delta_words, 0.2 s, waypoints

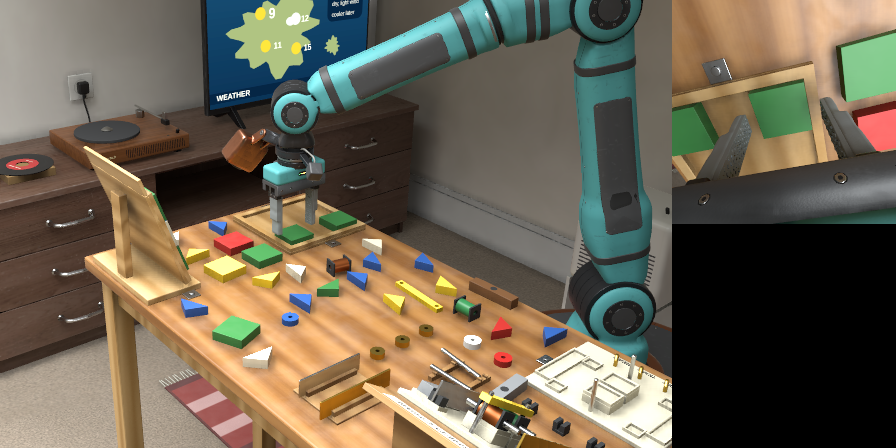R -59 658 1427, 0 100 0, -76 0 -65, 67. Base. Camera 702, 1 42 91, 100 -3 0

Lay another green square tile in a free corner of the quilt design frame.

R left 7 up 23 near 37 cw 9 B500500500
